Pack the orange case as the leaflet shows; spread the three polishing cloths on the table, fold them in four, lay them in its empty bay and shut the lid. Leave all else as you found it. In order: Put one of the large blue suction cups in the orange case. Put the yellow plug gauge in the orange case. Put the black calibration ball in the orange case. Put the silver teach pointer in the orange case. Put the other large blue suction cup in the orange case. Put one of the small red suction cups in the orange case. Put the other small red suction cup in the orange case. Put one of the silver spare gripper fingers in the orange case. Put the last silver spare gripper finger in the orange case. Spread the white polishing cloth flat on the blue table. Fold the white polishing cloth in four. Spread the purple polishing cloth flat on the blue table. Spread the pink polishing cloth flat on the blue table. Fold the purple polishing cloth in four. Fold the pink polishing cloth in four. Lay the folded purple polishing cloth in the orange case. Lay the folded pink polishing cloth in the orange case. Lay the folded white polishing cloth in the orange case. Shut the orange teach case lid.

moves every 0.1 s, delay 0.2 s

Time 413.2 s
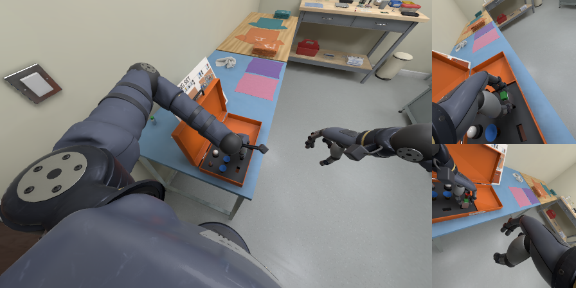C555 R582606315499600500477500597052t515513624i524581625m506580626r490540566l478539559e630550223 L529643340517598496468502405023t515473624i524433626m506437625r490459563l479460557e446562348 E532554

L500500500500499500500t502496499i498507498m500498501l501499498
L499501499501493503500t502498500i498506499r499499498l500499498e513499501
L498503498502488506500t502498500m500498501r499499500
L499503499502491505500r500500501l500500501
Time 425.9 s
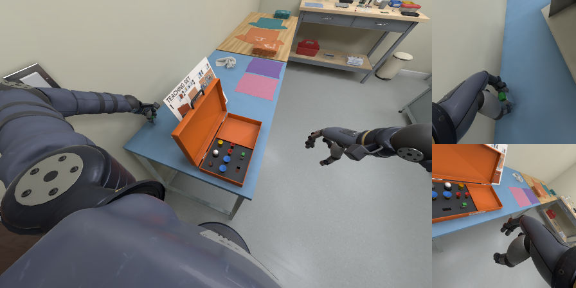C555 R582606315499600500477500597052t515513624i524581625m506580626r490540566l478539559e630550223 L406653401496600500506500400025t515472624i523432625m506432624r490460561l479460556e387557316 E532554

hold
Lr500499498l500499498
hold
L500496500
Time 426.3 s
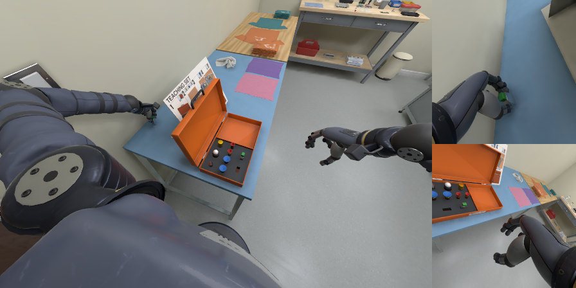C555 R582606315499600500477500597052t515513624i524581625m506580626r490540566l478539559e630550223 L406653401496600500506500400025t515472624i524433625m506432625r491460558l479460553e387557316 E532554

L500490500i499506499r499499499l500499499
L500480500
L501471500
L504462501r500498499
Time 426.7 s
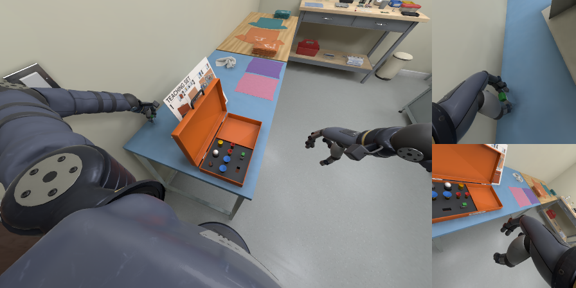C555 R582606315499600500477500597052t515513624i524581625m506580626r490540566l478539559e630550223 L406650401496600500506500400025t515472624i524432625m506432625r490459557l478459552e386557315 E532554

L509454504
L513451507
L517451509
L520452510
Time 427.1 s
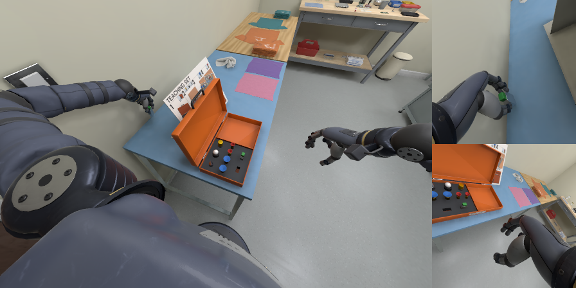C555 R582605315499600500477500597052t515513624i524581625m506580626r490540566l478539559e630550223 L408633403496600500506500400025t515472624i524432625m506432625r490457556l478458551e382557309 E532554

L521452510
L521453510
L520453510
L520453511
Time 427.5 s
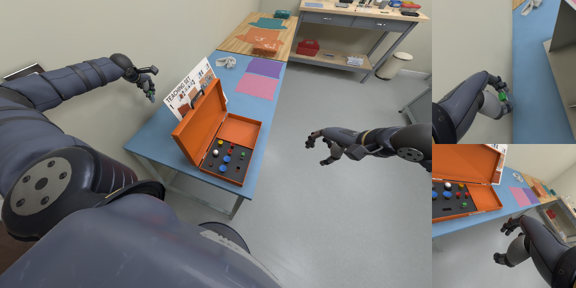C555 R582606315499600500477500597052t515513624i524581625m506580626r490540566l478539559e630550223 L416613407496600500506500400025t515472624i524432625m506432625r490457556l478458551e383556310 E532554

L520453511
L522453510
L524454508
L529459504
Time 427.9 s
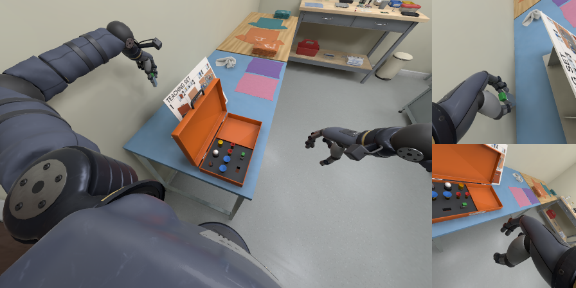C555 R582606315499600500477500597052t515513624i524581625m506580626r490540566l478539559e630550223 L425593411496600500506500400025t515472624i524432625m506432625r490457556l478458551e387553316 E532554

L537468497500502499500
L544479490500503499500e513489512
L548489485500503499500e512491511
L549494483500504500500e513492511
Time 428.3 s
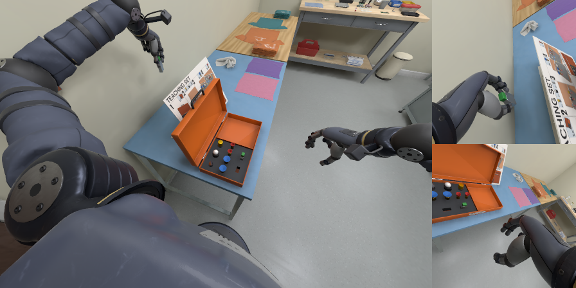C555 R582606315499600500477500597052t515513624i524581625m506580626r490540566l478539559e630550223 L439577412497600500504500400025t515472624i524432625m506432625r490457556l478458551e393549323 E532554

L548498481500504500500e513494511
L549497481500504499500e515494512
L549498481500504499500e518491513
L549498481499504499500
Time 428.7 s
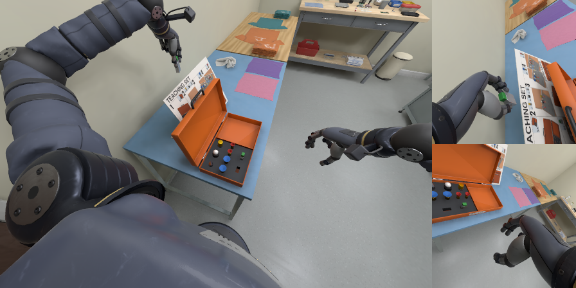C555 R582606315499600500477500597052t515513624i524581625m506580626r490540566l478539559e630550223 L459575404498600501499501400025t515472624i524432625m506432625r490457556l478458551e399546328 E532554

L549497481499504499500
L549497482500504499500
L549497482500504499500
L548498481500504499500
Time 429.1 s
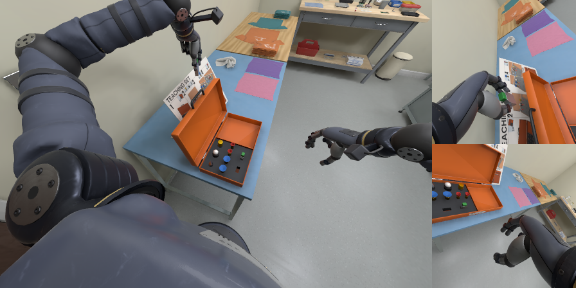C555 R582605315499600500477500597052t515513624i524581625m506580626r490540566l478539559e630550223 L480574397499600500493500400025t515472624i524432625m506432625r490457556l478458551e407542334 E532554

L548499479500504499500e529489512
L544505476500504499500
L537513470500504500500
L528523466500505500500
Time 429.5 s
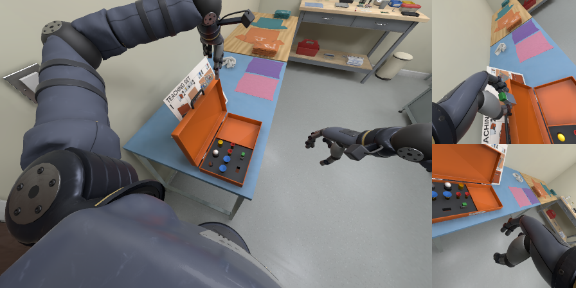C555 R582605315500600500477500597052t515513624i524581625m506580626r490540566l478539559e630550223 L501573388500600500487500401025t515472624i524432625m506432625r490457556l478458551e419538340 E532554

L518529464500505500500
L510534462500504500500
L508535462500504500500e505509503
L508535462500504500500e507507503
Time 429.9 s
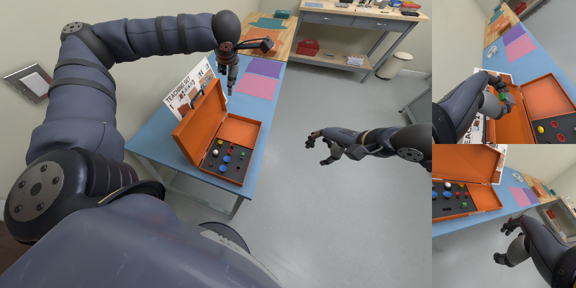C555 R582606315499600500477500597052t515513624i524581625m506580626r490540566l478539559e630550223 L512584374500600501481501402025t515472624i524432625m506432625r490457556l478458551e426539343 E532554

L508534462500504501500
L508535462500504501500t502488497
L509535462500505501500
L508535462500505501500
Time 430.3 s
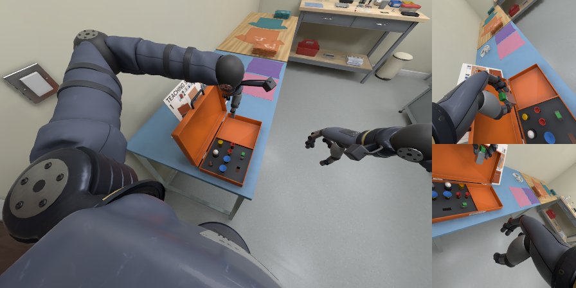C555 R582606315499600500477500597052t515513624i524581625m506580626r490540566l478539559e630550223 L515599358499600501475501403025t515472624i524432625m506432625r490457556l478458551e428543345 E532554

L508535462499504500500
L508535462499504500500e526516505
L508535462500504501500
L508536464501504501500
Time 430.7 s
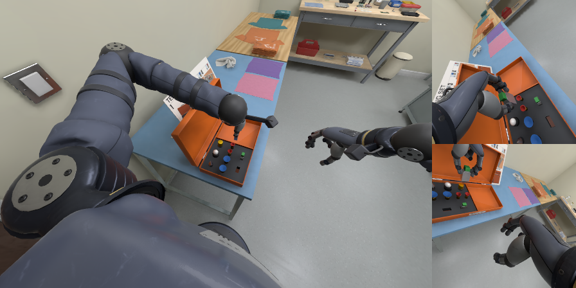C555 R582605315499600500477500597052t515513624i524581625m506580626r490540566l478539559e630550223 L519614341498600501469500405025t516473624i524432625m506432625r490457556l478458551e437550347 E532554

L508538465500504500500
L506538472500503500500e527526499
L503537483e519522498
L501532492500501500500
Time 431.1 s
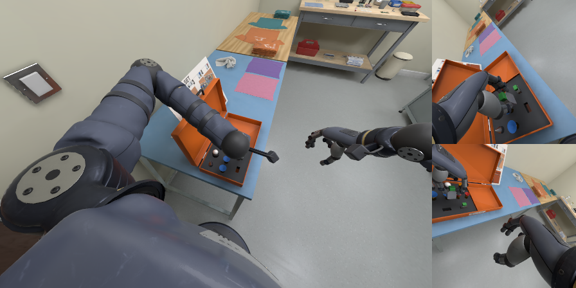C555 R582605315499600500477500597052t515513624i524581625m506580626r490540566l478539559e630549223 L522630326498600502463501407025t516473624i524432625m506432625r490457556l478458551e449560349 E532554

L500524497
L500515499
L500506500
hold
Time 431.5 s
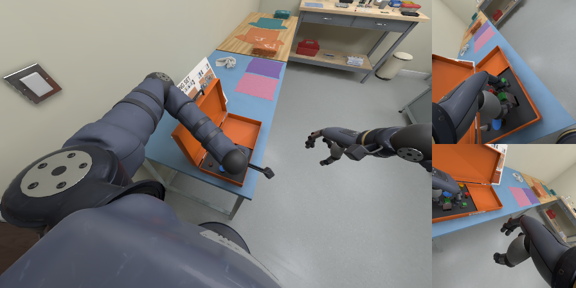C555 R582606315499600500477500597052t515513624i524581625m506580626r490540566l478539559e630550223 L523642323497600502462501407025t516473624i524432625m506432625r490457556l478458551e455569348 E532554

hold
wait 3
L499502500
L499504501501500501500
L499505501
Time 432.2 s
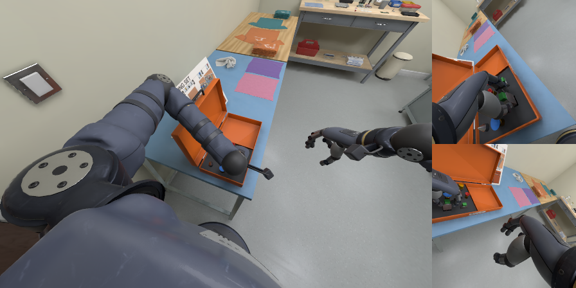C555 R582606315499600500477500597052t515513624i524581625m506580626r490540566l478539559e630550223 L523643323498600502462501407025t516473624i524432625m506432625r490457556l478458551e455570347 E532554

L499504500
L499503499
L500501500
hold
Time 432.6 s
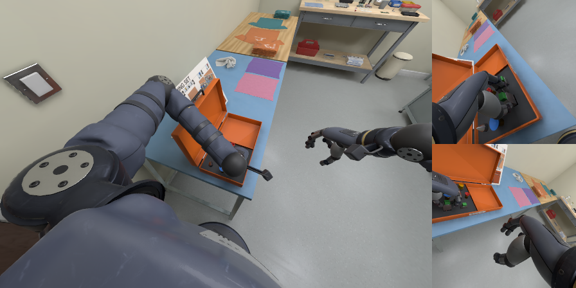C555 R582606315499600500477500597052t515513624i524581625m506580626r490540566l478539559e630550223 L522645323497600503462501407025t516473624i524432625m506432625r490457556l478458551e455571347 E532554

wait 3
L500501500
L500503500t500488497i498507498m500506498
L500504499
L500504499
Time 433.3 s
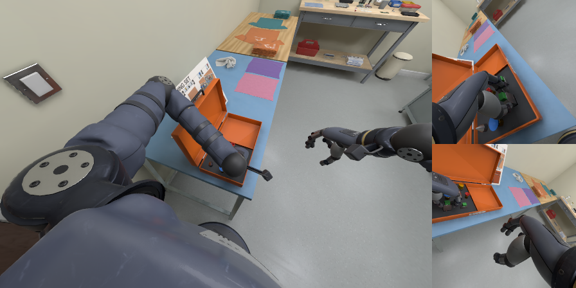C555 R582606315499600500477500597052t515513624i524581625m506580626r490540566l478539559e630550223 L523646323497600503462501407025t516473624i524432625m506432625r490457556l478458551e455571347 E532554

L500504500
L500504500
L500504500
L500504500
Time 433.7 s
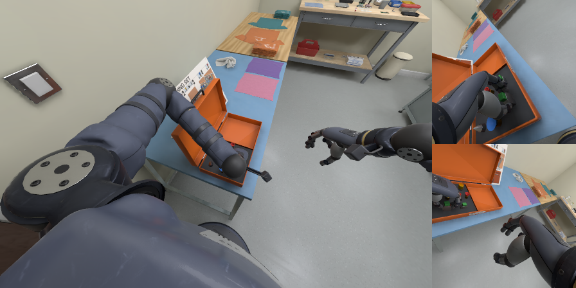C555 R582606315499600500477500597052t515513624i524581625m506580626r490540566l478539559e630550223 L523648323497600503462501407025t516473624i523432625m507432625r490457556l478458551e456572347 E532554

L500504500
L500505500
L500505500e503500500
L500504500
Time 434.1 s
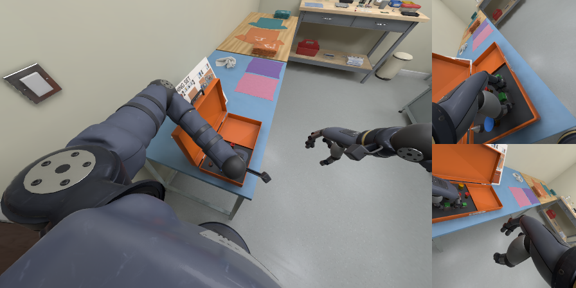C555 R582606315499600500477500597052t515513624i524581625m506580626r490540566l478539559e630550223 L523649323497600503462501407025t516473624i523432625m506432625r490457556l478458551e456573347 E532554

L500503500
hold
L500501499
hold
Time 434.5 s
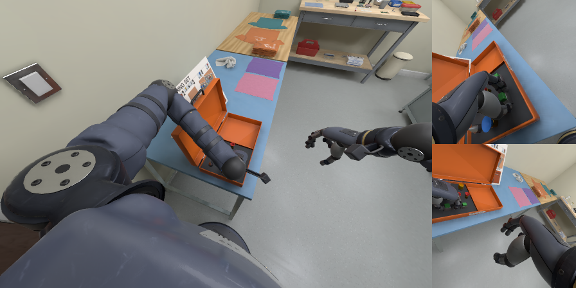C555 R582605315499600500477500597052t515513624i524581625m506580626r490540566l478539559e630549223 L523651323497600503462501407025t516473624i523432625m506432625r490457556l478458551e456574346 E532554

L500500500
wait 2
Lt500494499i500503499m500503499
Lt500501500i500501500m500501500
Lt500501500i500498500m500498500
Lt500502500i500497500m500497500
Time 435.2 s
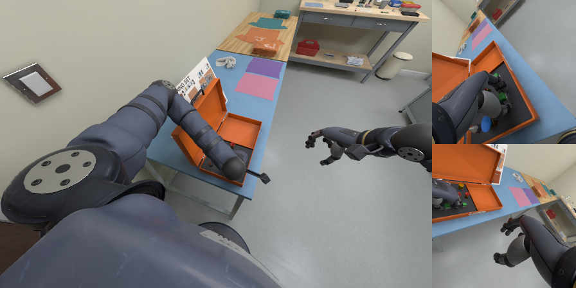C555 R582605315499600500477500597052t515513624i524581625m506580626r490540566l478539559e630549223 L523651323497600503462501407026t516473624i523432625m507432625r490457556l478458551e456574346 E532554

Lt500503500i500496500m500496500
Li500496500m500496500
Lt500503500i500498500r500501501l500501501
Lt500503500i500499500r500500503l500501504
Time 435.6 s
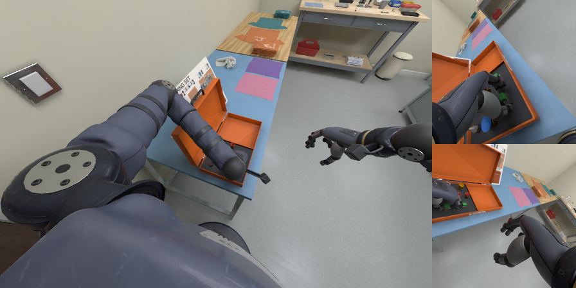C555 R582605315499600500477500597052t515513624i524581625m506580626r490540566l478539559e630549223 L523651323497600503462501407031t515476624i523429625m507429625r490457556l478458551e456574346 E532554

Lr500501504l500501503
Lr500503504l501501505
Lr500502505l501501504
Lr500500504l501501504
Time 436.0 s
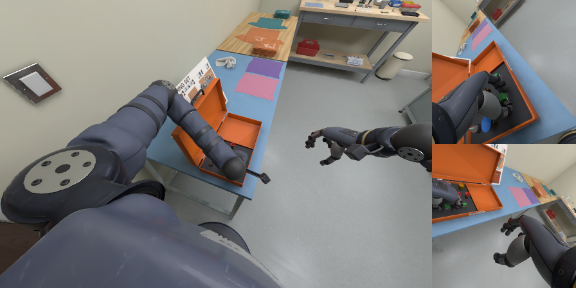C555 R582605315499600500477500597052t515513624i524581625m506580626r490540566l478539559e630549223 L523651323497600503462501407037t515479624i523427625m507427625r490457559l478460554e456574346 E532554

Li500499500r500500504
Lr500500502
Lr500500502l500500501
Lr500500501
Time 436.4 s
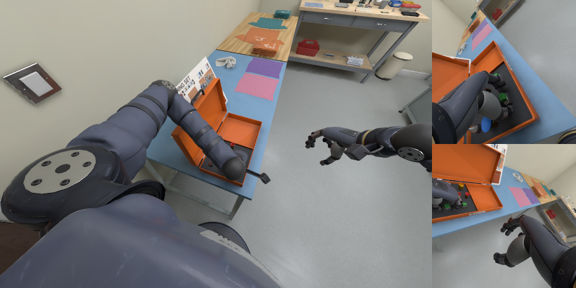C555 R582605315499600500477500597052t515513624i524581625m506580626r490540566l478539559e630549223 L523651323497600503462501407038t515480624i523427625m507427625r490460565l479461559e456574346 E532554

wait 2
L500494500
L500487500
L500478500
L499471501500501500500t500501500m500499500e495481504
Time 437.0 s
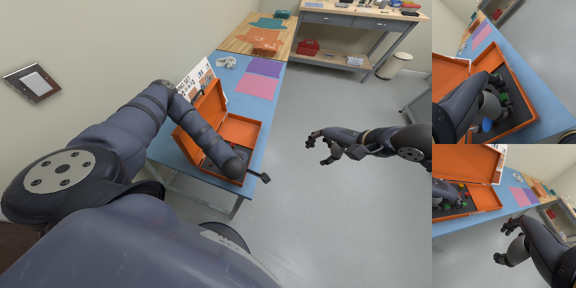C555 R582605315499600500477500597052t515513624i524581625m506580626r490540566l478539559e630549223 L523649323497600503462501407038t515480624i523426625m507427625r490460566l479461560e456573346 E532554

L499463505500502500500e491473505
L499459511500503500500t500502500i500498500m500498500e485471504
L499460519499506500500e473470503
L498464526499509499500t500503500i500497500m500497500e465470500
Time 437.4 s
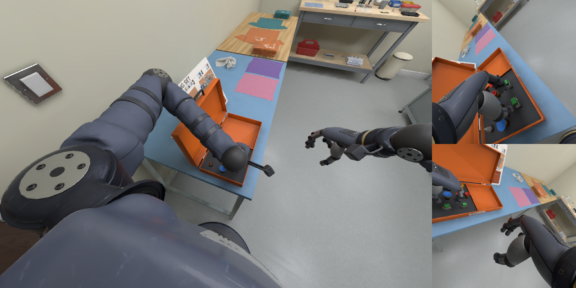C555 R582606315499600500477500597052t515513624i524581625m506580626r490540566l478539559e630550223 L522636325497600503460501408039t515480624i523426625m507426625r490460566l479461560e454566348 E532554

Re500501500 L497467532499510499500e460472497
L496469534499511499500t500503500i500497500m500497500e459475494
L497469535499511499500
L497470535499511499500t500503500i500498500m500498500
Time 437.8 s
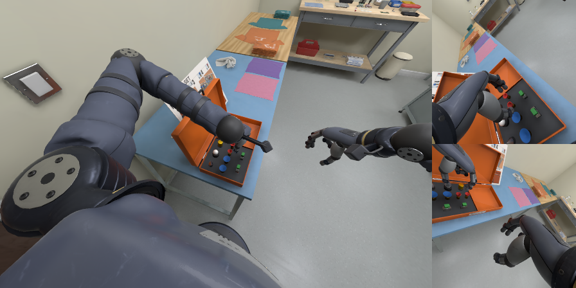C555 R582606315499600500477500597052t515513624i524581625m506580626r490540566l478539559e630550223 L522621336498600502449501414045t515483624i523423625m507423625r490460566l479461560e441554348 E532554

L498473531499510499500
L498477526499508499500t500502500i500498500m500498500
L498483520500506499500
L499488514500504499500
